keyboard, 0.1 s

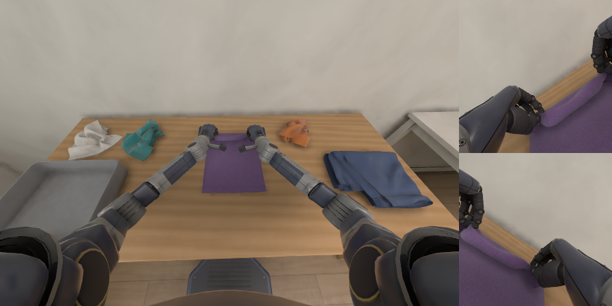R 105 591 579, -15 83 53, -7 -54 84, 0, tips 16 49 121, 19 61 126, 3 55 125, -12 50 122, -27 52 109. L -82 590 585, 14 84 53, -6 54 -84, 0, tips 16 -48 121, 28 -54 125, 4 -56 126, -12 -49 122, -27 -51 109. Base. Head 0 52. Camera 1427, 0 79 62, 100 0 0

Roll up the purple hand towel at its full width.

R> r3 k1 q1 thumb -2 -19 6 index 1 12 3 middle 0 9 2 ring 0 4 0 little 1 2 0 L> r2 s1 k1 thumb -2 19 6 index 1 -13 3 middle 0 -10 2 ring 1 -5 0 little -1 -4 0
